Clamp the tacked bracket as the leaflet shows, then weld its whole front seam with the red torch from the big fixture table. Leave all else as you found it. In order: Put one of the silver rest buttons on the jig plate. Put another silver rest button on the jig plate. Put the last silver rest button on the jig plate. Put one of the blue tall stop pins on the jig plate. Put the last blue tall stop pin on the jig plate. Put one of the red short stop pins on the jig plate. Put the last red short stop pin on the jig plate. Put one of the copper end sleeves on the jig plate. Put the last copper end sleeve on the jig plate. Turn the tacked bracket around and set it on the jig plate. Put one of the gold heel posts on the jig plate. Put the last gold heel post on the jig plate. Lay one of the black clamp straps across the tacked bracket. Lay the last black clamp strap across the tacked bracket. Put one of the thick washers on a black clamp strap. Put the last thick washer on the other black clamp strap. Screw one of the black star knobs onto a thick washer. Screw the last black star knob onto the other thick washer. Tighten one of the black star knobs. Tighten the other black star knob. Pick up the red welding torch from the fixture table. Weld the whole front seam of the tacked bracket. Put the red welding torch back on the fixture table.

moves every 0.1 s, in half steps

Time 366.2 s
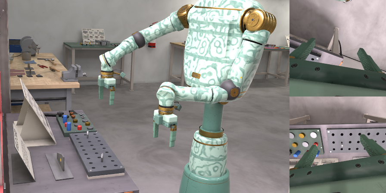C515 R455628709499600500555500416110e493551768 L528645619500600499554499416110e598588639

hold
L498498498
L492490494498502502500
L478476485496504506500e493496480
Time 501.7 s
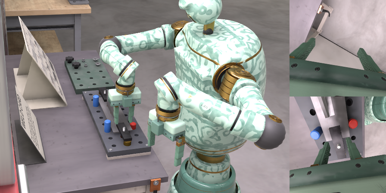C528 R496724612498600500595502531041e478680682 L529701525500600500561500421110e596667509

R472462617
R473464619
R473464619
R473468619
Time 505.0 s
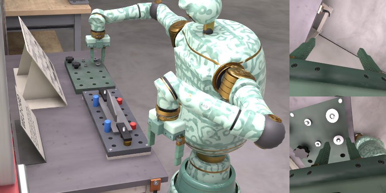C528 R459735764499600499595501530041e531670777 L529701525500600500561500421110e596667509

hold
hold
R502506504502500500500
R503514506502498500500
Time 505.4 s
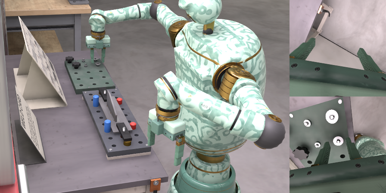C528 R460736764499600500595501530041e531670777 L529701525500600500561500421110e596667509

R503516506
R502514502
R502508500
R500502500500500500460
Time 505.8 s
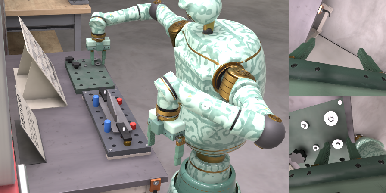C528 R460739765499600500595501531041e531670777 L529701525500600500561500421110e596667509

hold
hold
hold
R502496500
R502482500
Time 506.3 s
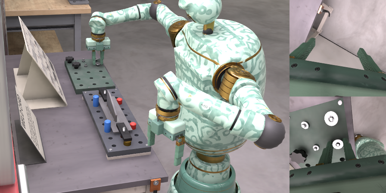C528 R460738765499600500595501531027e531670777 L529701525500600500561500421110e596667509

R501468494
R509462463
R518462430
R525468403
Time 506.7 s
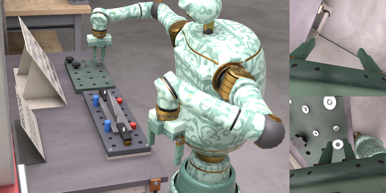C528 R462730755499600501595501531027e532669777 L529701525500600500561500421110e596667509

R526474391
R528478385
R530480383
R530480383
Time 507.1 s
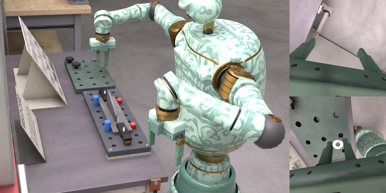C528 R468726731499600501595501531027e527670775 L529701525500600500561500421110e596667509

R528480385
R528480385e433512470
R528480385
R528478385
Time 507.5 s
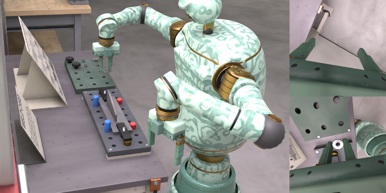C528 R473721706499600501595501531027e514673769 L529701525500600500561500421110e595667509

R528480387
R528480385
R528480387
R528480387
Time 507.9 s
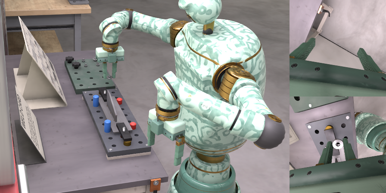C528 R479717682499600501595501531027e496675754 L529701525500600500561500421110e595667509

R528480387
R528482385
R528484385
R528492385498500502500
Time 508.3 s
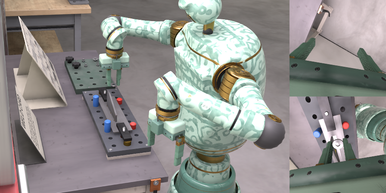C528 R485713658499600501595501531027e481675731 L529701525500600500561500421110e595667509

R528502385
R528514387
R528522387
R528526389
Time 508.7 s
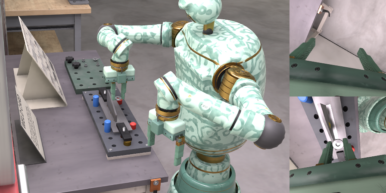C528 R491717633498600501595501531027e476677705 L529701525500600500561500421110e595667509

R528530389
R528532387
R525532393
R520528412
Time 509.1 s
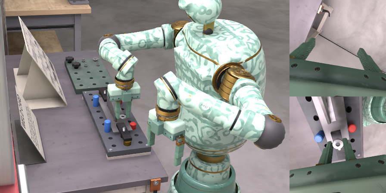C528 R496723610499600501595501531027e478680682 L529701525500600500561500421110e595667509

R514524436
R509516467
hold
hold
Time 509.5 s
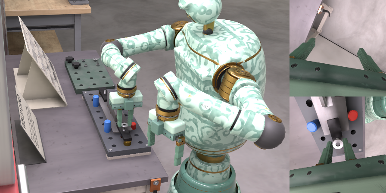C528 R498726604498600500595502531027e481682674 L529701525500600500561500421110e595667509

hold
hold
hold
R500506502
R500512502
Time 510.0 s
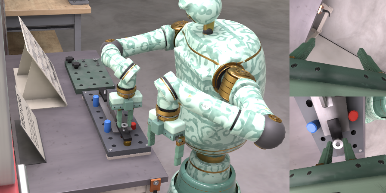C528 R498727604499600500595502531027e481683674 L529701525500600500561500421110e596667509

R500518502
R500518502
R500518502
R500516500
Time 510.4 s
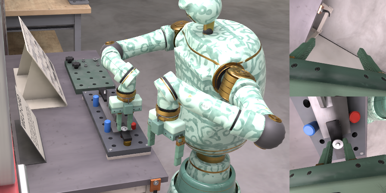C528 R498731604499600500595501531027e481685675 L529701525500600500561500421110e596667509

R500508500
hold
hold
R500502500500500500513
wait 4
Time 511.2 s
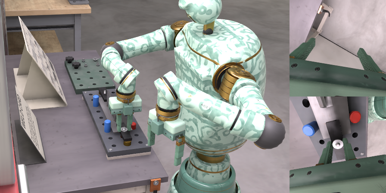C528 R498731604499600500595501531027e481686675 L529701525500600500561500421110e596667509

hold
hold
hold
R501484506
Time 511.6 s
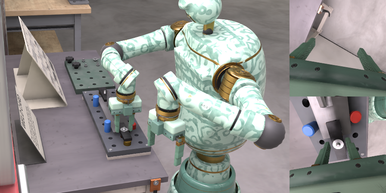C528 R497732604499600500595501531040e481686675 L529701525500600500561500421110e596667509

R497460514
R490448541500500500503
R481454580500496500500
R474460609
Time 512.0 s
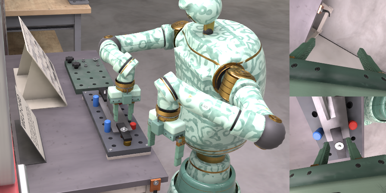C528 R495723613498600499595502532043e478681683 L529701525500600500561500421110e596667509

R470466617502496500500
R472468617502494498500
R472468617502494498500
R471474621502494500500
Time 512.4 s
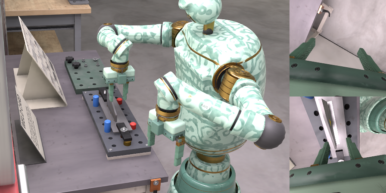C528 R489716638499600499594502535043e476676708 L529701525500600500561500421110e596667509

R471484621502494500500
R471494623
R471504621502496500500
R473510621502494500500
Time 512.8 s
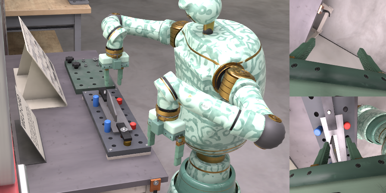C528 R483714664498600499592502538043e483674735 L529701525500600500561500421110e596667509

R473516623502494498500
R473520621502494498500
R471522621502494500500
R471520621
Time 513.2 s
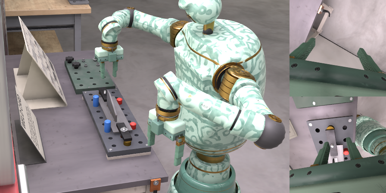C528 R477718689499600499590501543043e499674758 L529701525500600500561500421110e596667509

R471520621502496500500
R471520621502494500500
R471520621502494500500
R471520621502496502500
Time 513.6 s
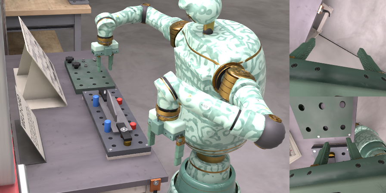C528 R471722715500600500589501546043e517672771 L529701525500600500561500421110e596667509

R471520619500496502500
R471522621500494500500
R471520621502494500500
R471520621502496502500
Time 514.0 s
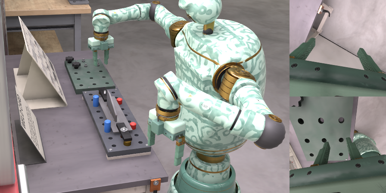C528 R465727741500600499587501550043e528670776 L529701525500600500561500421110e596667509

R471520621502496502500
R471520621502494502500
R469522623502494500500
R472520609502496500500
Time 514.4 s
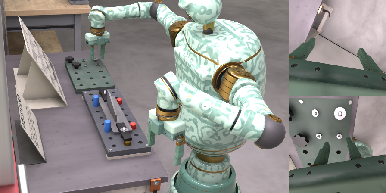C528 R458731766500600500585501553043e530670777 L529701525500600500561500421110e596667509

R478520586502496502500
R487516555
R494508527
hold
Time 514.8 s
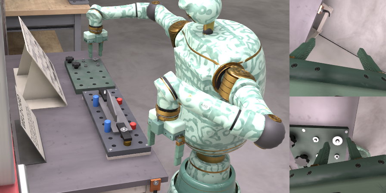C528 R455734779499600500584501554043e528671776 L529701525500600500561500421110e596667509

hold
hold
R500508498
R500516496500502500500
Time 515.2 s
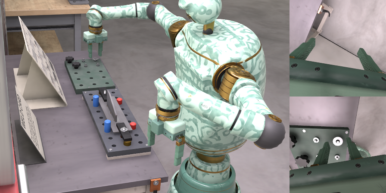C528 R455735779499600501584501554043e528671776 L529701525500600500561500421110e596667509

R500520498
R500516500
hold
R500502500500500500460
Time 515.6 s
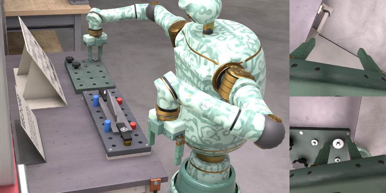C528 R455738779499600501584501554043e527671776 L529701525500600500561500421110e596667509

R500500500500500500460
R502500500500500500465
hold
R500496500
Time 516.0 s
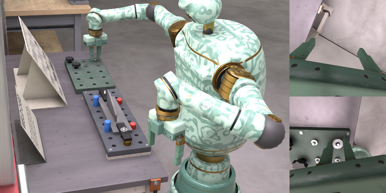C528 R455739779499600501584500554026e527671776 L529701525500600500561500421110e596667509

R500482500
R501468494
R509462463
R515466426
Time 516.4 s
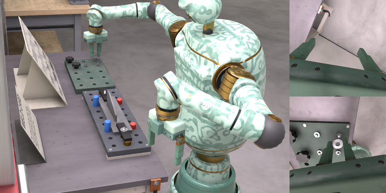C528 R456732774499600501584501554026e529670776 L529701525500600500561500421110e596667509

R519474402
R522482388
R524488383
R526490381
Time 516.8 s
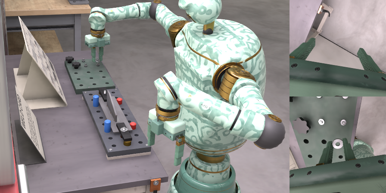C528 R460729750498600501584501554026e529670776 L529701525500600500561500421110e596667509

R524490383
R524492381
R523492379
R524492381498498498500e446512477
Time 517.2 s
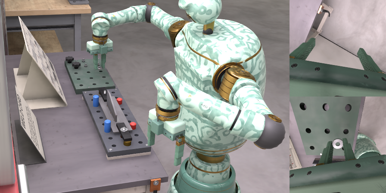C528 R465727725499600501584501554026e522672773 L529701525500600500561500421110e595667509

R524490381e437508468
R524488383
R524490383
R524492383
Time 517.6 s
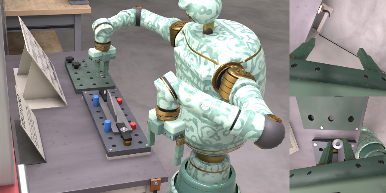C528 R470725700499600500584501554026e507674765 L529701525500600500561500421110e596667509

R524494383498500500500
R522496390
R518506410e444510437
R514512434e461508449
